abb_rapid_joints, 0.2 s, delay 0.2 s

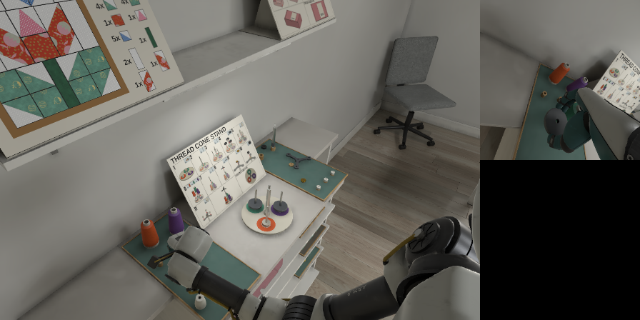R joints 26 -9 73 -29 -67 35, 581 -206 110, 1 0 -100, 87 -49 1, 51, tips 15 12 124, 24 78 125, 6 79 125, -10 41 56, -21 41 51. Torso joints 458. Base. Camera 146 213 941, 39 -69 -61, -87 -49 1
MoveAbsJ [25.5,-9.4,72.8,-29.1,-66.9,35.0], vmax, fine, tool0;
g_MoveTo 51.2;
Set_thumb [14.7,12.0,124.3];
Set_index [24.1,77.8,125.2];
Set_middle [6.5,78.5,125.2];
Set_ring [-10.1,41.3,56.5];
Set_little [-21.4,40.7,51.4];
Set_torso [457.6];
Set_base [0.0,0.0,0.0];

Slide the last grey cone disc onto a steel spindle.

MoveAbsJ [25.3,-4.1,78.9,-31.5,-78.8,47.9], vmax, fine, tool0;
g_MoveTo 36.2;
Set_thumb [15.1,25.1,123.2];
Set_index [23.5,71.6,124.4];
Set_middle [6.4,72.3,124.1];
Set_ring [-10.5,42.1,56.1];
Set_little [-21.2,41.1,50.9];
